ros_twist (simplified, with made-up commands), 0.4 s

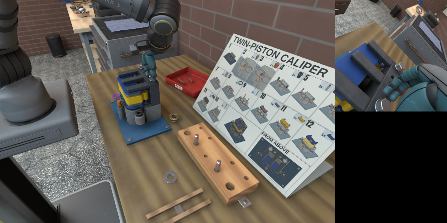R 436 -107 181, 0 0 -100, 6 100 0, 30, tips 13 18 105, 20 60 105, 5 61 105. Base. Camera 252 -620 457, 33 72 -62, 90 -44 -3

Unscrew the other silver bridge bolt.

twist: {linear: {x: 0.000, y: 0.000, z: -0.001}, angular: {x: 0.00, y: 0.01, z: -1.95}}
gripper: {position: 0.030}
thumb: {thumb_x: 0.000, thumb_y: 0.000, thumb_z: 0.000}
index: {index_x: 0.000, index_y: 0.000, index_z: 0.000}
middle: {middle_x: 0.000, middle_y: 0.000, middle_z: 0.000}
cmd_vel: {linear: {x: 0.000, y: 0.000}, angular: {z: 0.000}}
